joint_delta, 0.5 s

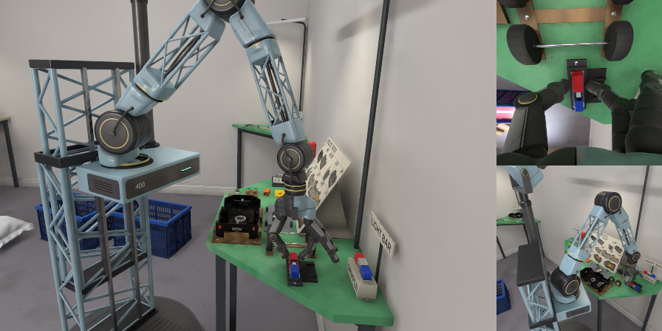R joints -23 37 -12 122 12 19 -19, 606 106 43, 7 -5 -100, 93 36 5, 26, tips 0 -27 175, 30 112 167, 0 23 177, -30 111 168. Torso joints 492. Camera 914 -709 545, -48 83 -28, 86 50 2

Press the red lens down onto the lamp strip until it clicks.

R536513546427432616384499t500501500i500512491m500501501r500513489
